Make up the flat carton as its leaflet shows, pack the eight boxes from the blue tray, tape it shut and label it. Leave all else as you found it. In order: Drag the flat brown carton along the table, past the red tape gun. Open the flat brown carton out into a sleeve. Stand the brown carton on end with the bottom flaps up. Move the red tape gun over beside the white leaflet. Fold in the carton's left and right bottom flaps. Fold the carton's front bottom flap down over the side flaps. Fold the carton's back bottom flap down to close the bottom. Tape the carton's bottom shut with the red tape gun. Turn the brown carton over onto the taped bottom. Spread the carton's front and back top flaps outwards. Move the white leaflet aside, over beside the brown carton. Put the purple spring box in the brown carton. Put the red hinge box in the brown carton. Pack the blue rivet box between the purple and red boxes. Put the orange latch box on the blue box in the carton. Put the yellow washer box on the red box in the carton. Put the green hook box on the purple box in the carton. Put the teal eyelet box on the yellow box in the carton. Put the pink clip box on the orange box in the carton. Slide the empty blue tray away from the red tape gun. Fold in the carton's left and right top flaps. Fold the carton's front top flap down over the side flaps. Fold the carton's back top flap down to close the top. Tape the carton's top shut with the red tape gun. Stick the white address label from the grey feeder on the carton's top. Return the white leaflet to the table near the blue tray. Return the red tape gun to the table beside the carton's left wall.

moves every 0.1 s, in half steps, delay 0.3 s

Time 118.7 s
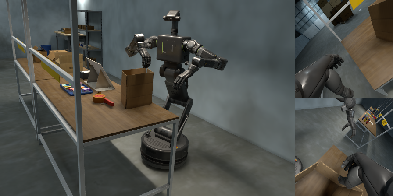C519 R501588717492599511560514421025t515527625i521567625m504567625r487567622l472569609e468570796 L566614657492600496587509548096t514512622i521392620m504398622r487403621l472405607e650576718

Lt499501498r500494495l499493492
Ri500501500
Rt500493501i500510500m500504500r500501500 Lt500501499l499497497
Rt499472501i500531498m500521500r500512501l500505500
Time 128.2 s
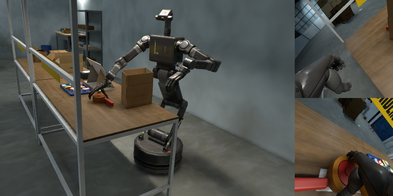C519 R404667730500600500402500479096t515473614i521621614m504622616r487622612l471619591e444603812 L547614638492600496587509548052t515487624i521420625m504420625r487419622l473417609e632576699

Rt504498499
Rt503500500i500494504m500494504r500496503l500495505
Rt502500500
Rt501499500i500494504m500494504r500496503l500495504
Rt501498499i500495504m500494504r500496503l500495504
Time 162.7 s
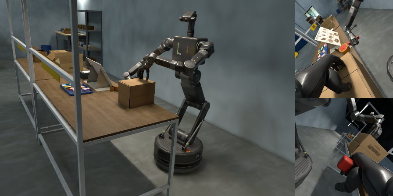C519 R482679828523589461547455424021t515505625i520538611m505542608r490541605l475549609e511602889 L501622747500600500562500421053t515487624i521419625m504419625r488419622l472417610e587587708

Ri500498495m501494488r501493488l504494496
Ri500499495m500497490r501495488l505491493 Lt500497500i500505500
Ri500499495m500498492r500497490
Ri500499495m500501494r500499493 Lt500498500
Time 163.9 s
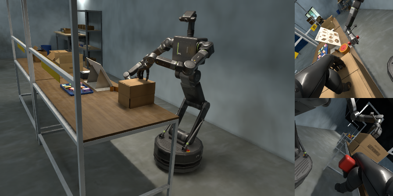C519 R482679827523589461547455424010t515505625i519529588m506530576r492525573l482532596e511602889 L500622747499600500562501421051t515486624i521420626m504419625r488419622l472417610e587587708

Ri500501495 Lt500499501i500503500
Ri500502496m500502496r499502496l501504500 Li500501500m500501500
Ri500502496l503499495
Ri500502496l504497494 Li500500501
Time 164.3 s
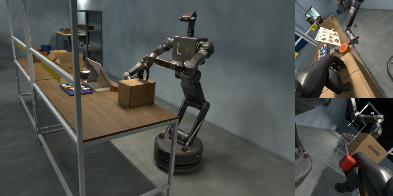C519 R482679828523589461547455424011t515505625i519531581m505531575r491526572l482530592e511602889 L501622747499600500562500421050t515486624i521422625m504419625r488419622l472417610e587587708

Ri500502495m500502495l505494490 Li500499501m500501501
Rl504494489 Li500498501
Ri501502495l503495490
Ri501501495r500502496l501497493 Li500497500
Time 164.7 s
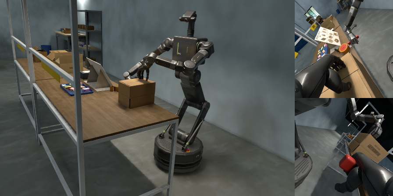C519 R482679828523589461547455424013t515505625i519533576m505532575r491527572l482528588e511602889 L500622747500600500562500421050t515486625i521423625m504420625r488419622l472417610e587587708

Rl501500496 Lt500501500i500496500
hold
Li500496500
Lm499500500
hold
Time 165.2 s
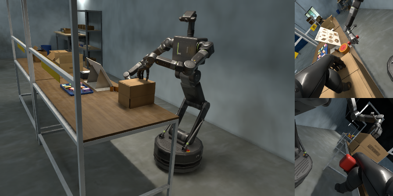C519 R482679827523589461547455424013t515504625i520534574m505532574r492527572l482524579e511602889 L501622747499600500562500421050t515486625i521421626m504420626r488419622l472417610e587587708

Lt500501500i500497500
Rt498499500i500501498m500503497r499503498l502501499
Rt494509499i500502495m500502495r500502495l503503497
Rt497525499 Lt500502500
Rt500534499r500501494
Rt505536493l502501499
Rt507537486l502501499 Lm501500500
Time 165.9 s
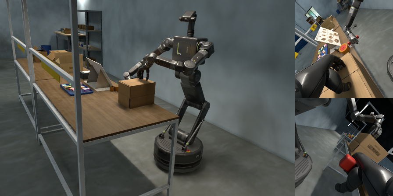C519 R482679828523589461547455424013t513506625i520534575m505533575r491528572l482526578e511602889 L501622747499600500562500421051t515486624i521420625m504420625r488419622l472417610e587587708

Rt505538480
Rt504534477l503502498
Rt505530474 Lt500502500
Rt506527472 Lm500499500
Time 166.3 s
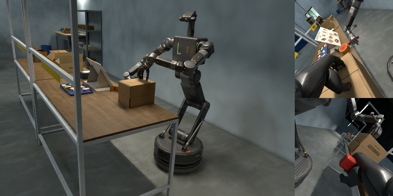C519 R482679827523589461547455424000t514539621i520535574m505533574r492528572l482528577e511602889 L501622747499600500562500421051t515486624i521420625m504420625r488419622l472417610e587587708

Rt506525474l502501499 Lt500503500
Rt505522480l502501499
Lt500503501
hold
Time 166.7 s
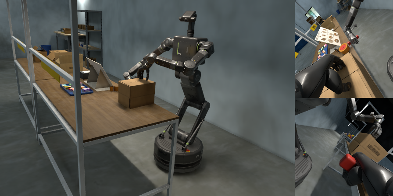C519 R482679827522589461547455424000t515556605i520536574m505534574r492529572l483529576e512602889 L500622747499600500562500421051t515486624i521420625m504420625r488419622l472417610e587587708

R501498498500502497500
hold
R501486498
R501468498 Lt500504500
R500452500 Lm499500500
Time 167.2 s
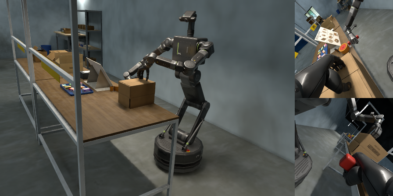C519 R482679827522589461547455424000t515557603i520536574m505534574r492529572l483530577e512602889 L501622747499600500562500421051t515486624i521420625m504419625r488419622l472417610e587587708

R500446497e493464530
R500446497 Lt500504501
R498444499
R498454499 Li500497501m500500501
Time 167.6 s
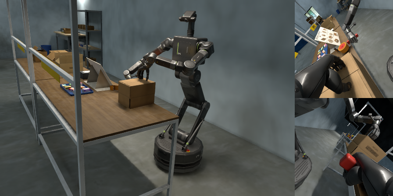C519 R482673828524589461546455423000t516558602i520536574m506534574r492529573l483530577e512600892 L500622747500600500562500421052t515486624i521420625m504419625r488419622l472417610e587587708

hold
hold
Lm501500500
Lt500504500
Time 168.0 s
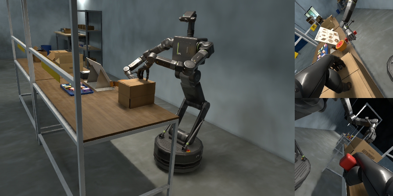C519 R482664828524589461545455423000t516558602i520536574m506534574r492529573l483530577e510593898 L500622747500600500562500421051t515486625i521420626m503420625r488419622l472417610e587587708

R496490492497502503500
R481466470494508492500 L507516495i500496500
R464440446493516481500 L505514494t500505500
R455426433492520472500
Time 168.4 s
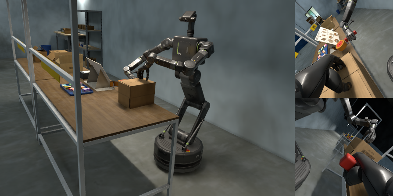C519 R482664828524589461545454423000t516558602i520536574m506534574r492529573l483530577e510592898 L500622747499600500562500421051t515486625i521420626m504420625r488419622l472417610e587587708

R457424430491520471500
R458426433491520471500 Li500496500m499500500
R458426433492520472500t505520482 Lt500505500
R458426433492520472500t504521479l502501498
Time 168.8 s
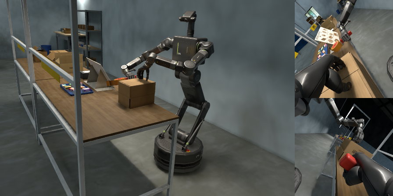C519 R475653817534583455529445421000t516558602i520536574m506534574r492529573l483530577e508594893 L500622747500600500562500421051t515486625i521420626m505420625r488419622l472417610e587587708

R458426433492522472500t504521478l502502498e485516461 Lt499505499
R459426434491522474500t504520477e493520462
R459426434491522474500t505520477l503502498e490516460
R459426434492520472500t505519476e487508460
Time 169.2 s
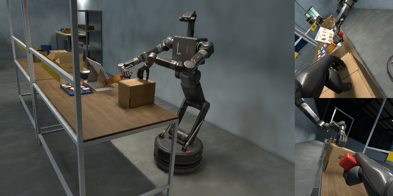C519 R467638803545571446504438422000t516558601i520536574m506535574r492529572l482530576e504596885 L500622747500600500562500421052t516487625i521420626m504420625r488419622l472417610e587587708

R459428434492520472500e489510457 L505512497t499502500i499497500
R460428432492520472500e490510460
R460426432492522472500e489502464
R460426432494522474500 Lt500501501
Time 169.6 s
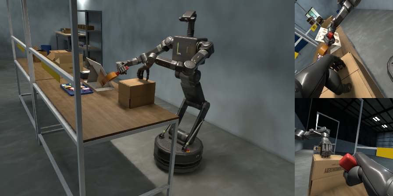C519 R459623789551557436479436426000t516559599i520536574m505535573r492529572l482531576e502599877 L500622747499600501561501421054t515489624i521419625m504420625r488419622l472417610e587587708

R462426434494522474500 Lt500500501m501499500
R462428434492522472500
R465428433492520472500 Li500498500
R465428433494520474500e488496458 Lt499500501
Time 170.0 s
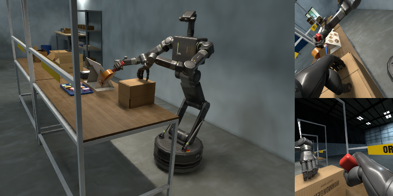C519 R450609776552543426455440434000t516558599i520536574m505535573r492529572l482531576e499600869 L500622747499600500562501421054t515489624i521419625m504420625r488419622l472417610e587588708

R463426432495522472500 Lt499499501i500499500
R462426434493522471500 Lt499499500
R463426432492522472500
R465428433494522474500
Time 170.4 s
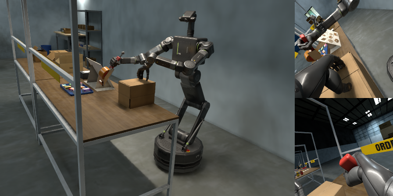C519 R442595762549527417434449445000t516558599i520536574m505535573r492529572l482531576e496599861 L500622747500600500562500421054t515488625i521418625m504419625r488419622l472417610e587587708

R466426432495522472500 Li501500500m499500501
R466426432495522472500 Lt499498500i500501500
R470428427495520472500 Lm499501501
R484432420495518475500
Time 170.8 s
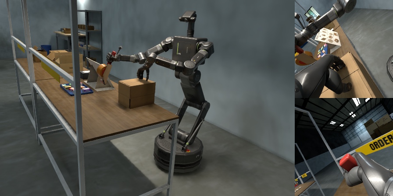C519 R434580748541513410417463458000t516558599i520536574m505535573r492529572l481531576e493595852 L500622747500600500562500421054t515488624i521418625m504419625r488419622l472417610e587587708

R501436412495516478500 Lt499497500
R525448406497512485500
R545460404499508492500 Lt499496500i500501501
R561474407
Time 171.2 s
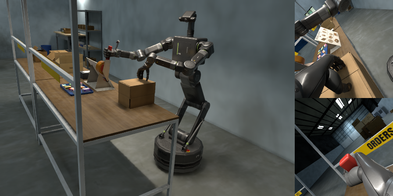C519 R428566733531501405407479470000t516558599i520536574m505535573r492529572l481531576e489587843 L500622747500600500562500421054t515489624i521419625m504420625r488419622l472417610e587587708

R568478408 Li500501500
R570480408 Lt500496500
R568482411e497422448
R566492417e505436441 Lt500495500
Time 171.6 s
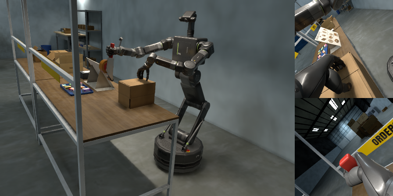C519 R437559714526497404404485474000t516558599i520536574m505535573r492529572l481531576e487578833 L501622747499600500562501421054t515488625i521419626m504420626r488419622l472417610e587587708

R561506428e516470448
R547538454e518514466
R534564482e516546485 Lm500501500
R521578503e516566500
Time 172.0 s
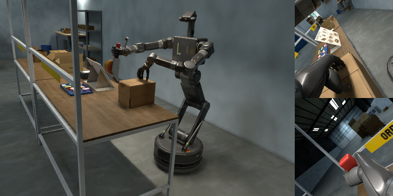C519 R450557696526497404405485474000t516558599i520536574m505535573r492529572l481531576e487566823 L501622747499600500562500421053t515488625i521420625m504419625r488419622l472417610e587587708

R513570509502502501500e517566504
R509544508e513544503 Lt500496499
R505514504503500500500e506518502 Lm500502500
Lt500495499
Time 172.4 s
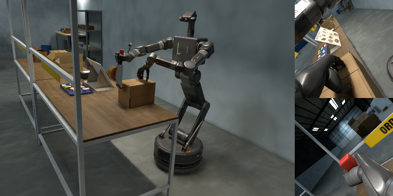C519 R456570693526498403404485475000t516559599i520536574m505535573r492529572l481531576e490573819 L501622747499600500562500421053t515487625i521420625m504419625r488419622l472417610e587587708

hold
hold
R510494506 Lt500497500
R523496517 Lm500503500
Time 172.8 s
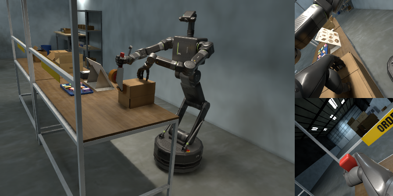C519 R457574693526499403404486475000t516559599i520536574m505535573r492529572l481531576e492579819 L501622747499600500562501421052t515486624i521420625m504419625r488419622l472417610e587587708

R532496524 Li500499500
R533500526 Lt500497501
R533496526
R535500524
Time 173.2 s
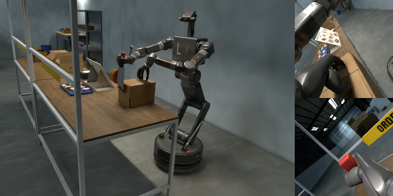C519 R459574695525499403404486475000t516558599i520536574m505535573r492529572l481531576e490577821 L501622747499600500562501421051t515486624i521420625m504419625r488419622l472417610e587588708

R532494522 Lt500498500
R522482514
R515468507 Lt499499500
R509462502 Lt497499500
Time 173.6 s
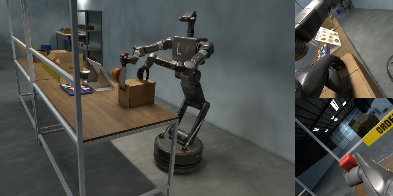C519 R465573700525498403405483475000t516559599i520536573m505535573r492530573l481532577e488576828 L500622747500600500562500421050t516485625i521420625m504421625r488419622l472417610e587587708

R506462500 Lm499499500
R504464498505500494500 Lt496499500m499499501
R510468501503500497500 Lt496500500i500500501
R518474507502500501500 Lt495500500m500498501
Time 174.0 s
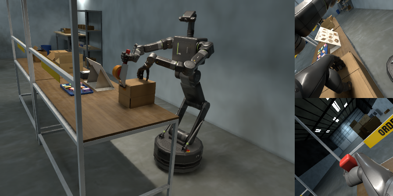C519 R467567702526497403405481475000t516559599i520536573m505535573r492530573l481532577e486573830 L501622747500600500562500421050t517485624i521419625m504421625r488419622l472417610e587587708

R525482516500500503500
R533494526500500503500
R541500529497500503500 Lt496501500m500497500
R547504534497500503500
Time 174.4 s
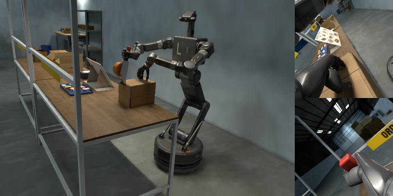C519 R469561703526496404406477475000t516559599i520536574m505535573r492530572l481532577e485570831 L501622747499600500562501421050t516485624i521420626m504421625r488419622l472417610e587587708

R550508534499500502500
R545512533499500502500 Lt497502500i500500499
R545512533497500503500e499510526 L506500490m501500500
R545512533497500503500e499508526 L509478477m500501500
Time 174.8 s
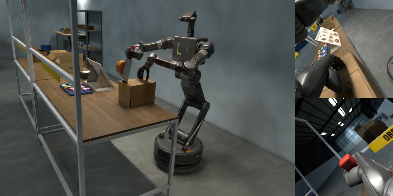C519 R477560709527493404407471476000t516559599i520536574m505535573r492530573l481532577e485571836 L501622747499600500562501421051t515485624i521420626m504419625r488419622l472417610e587587708

R536510525499500502500e500506518 L516468450
R521508512e501506508 L521472423t502500500m500501500
Re502506501 L525486403
L526494399
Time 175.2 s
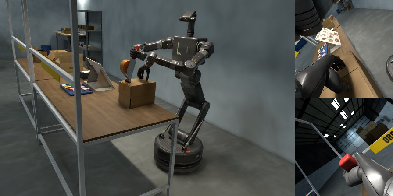C519 R485560716526492404409466478000t516559599i520536574m505535573r492530573l481532577e484572842 L501620744500600500562500421053t512487625i521420625m504419625r488419622l472417610e588587707

L523498404t501500500
L522508416
L515522442
L509540471e507506498
